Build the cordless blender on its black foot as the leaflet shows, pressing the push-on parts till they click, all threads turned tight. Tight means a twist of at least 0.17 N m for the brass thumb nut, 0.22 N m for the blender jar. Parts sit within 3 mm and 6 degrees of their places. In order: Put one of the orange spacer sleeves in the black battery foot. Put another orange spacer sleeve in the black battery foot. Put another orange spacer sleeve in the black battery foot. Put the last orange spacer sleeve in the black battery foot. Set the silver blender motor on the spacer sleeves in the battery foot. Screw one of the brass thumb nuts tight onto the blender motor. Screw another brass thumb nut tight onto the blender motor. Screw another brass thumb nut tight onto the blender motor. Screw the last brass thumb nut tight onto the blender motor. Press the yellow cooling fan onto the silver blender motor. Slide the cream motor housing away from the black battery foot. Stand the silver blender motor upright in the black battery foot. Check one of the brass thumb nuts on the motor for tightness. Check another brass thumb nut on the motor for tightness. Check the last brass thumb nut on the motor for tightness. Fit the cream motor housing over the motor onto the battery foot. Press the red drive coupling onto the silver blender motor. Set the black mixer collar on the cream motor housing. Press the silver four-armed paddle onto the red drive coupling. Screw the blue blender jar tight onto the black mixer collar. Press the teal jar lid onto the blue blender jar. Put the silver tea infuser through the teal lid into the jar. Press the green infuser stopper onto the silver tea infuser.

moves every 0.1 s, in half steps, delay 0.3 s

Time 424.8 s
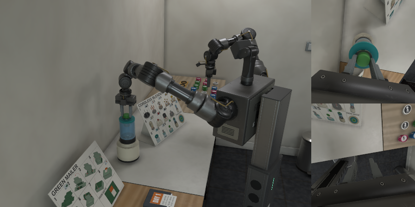C525 R591697750500600500521500598036e651614761 L457704645500600500597500474038e493622595

hold
hold
hold
hold
hold
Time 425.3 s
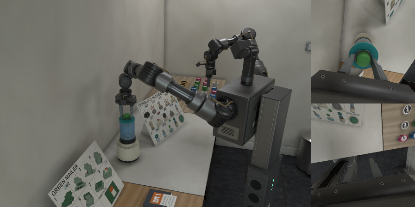C525 R591697750500600500521500598036e651614761 L457704645500600500597500474057e493622595

L505472497
L516446494
L548438479
L585454463500500500512
L611470448
L619482442
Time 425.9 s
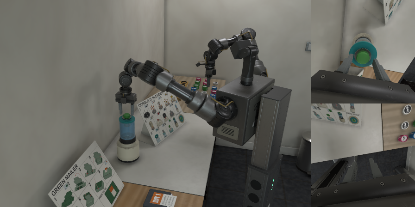C525 R591697750500600500521500598036e651614761 L458700645500600500597500474058e495620594

L614490445e514484417
L602494452
L584494465
L564496474e514488466
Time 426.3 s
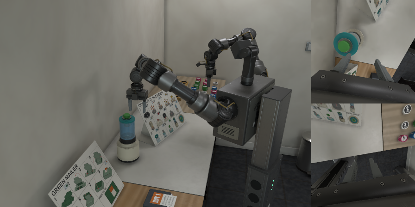C525 R591697750500600500521500598036e651614761 L477693637499600500597501474070e497614578

L537498484e512488482
L514500491
hold
hold
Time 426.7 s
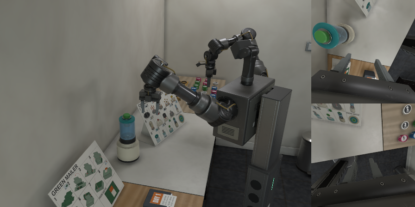C525 R591697750500600500521500598036e651614761 L493692629499600500597501474070e500612568

hold
L502500500
hold
hold
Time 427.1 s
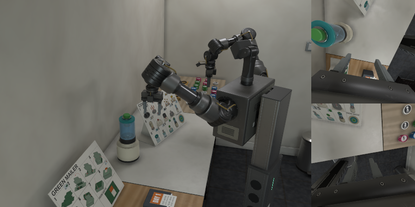C525 R591697750500600500521500598036e651614761 L495692628500600500597500474070e501611567

hold
hold
hold
hold
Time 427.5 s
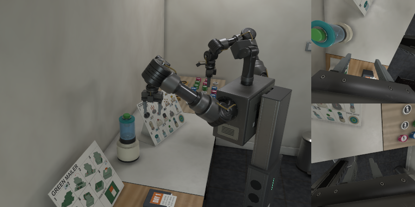C525 R591697750500600500521500598036e651614761 L495692628500600500597500474070e501611567

hold
hold
hold
hold
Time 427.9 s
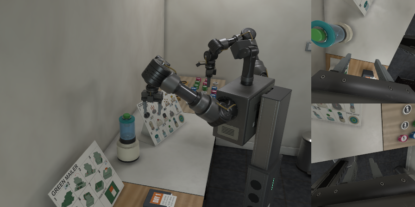C525 R591697750500600500521500598036e651614761 L495692628500600500597500474070e501611567

hold
hold
hold
hold
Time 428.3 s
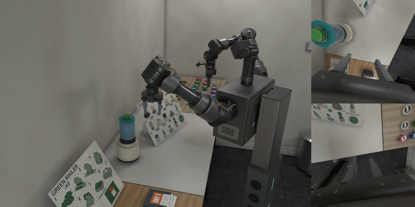C525 R591697750500600500521500598036e651614761 L495692628500600500597500474070e501611567

done
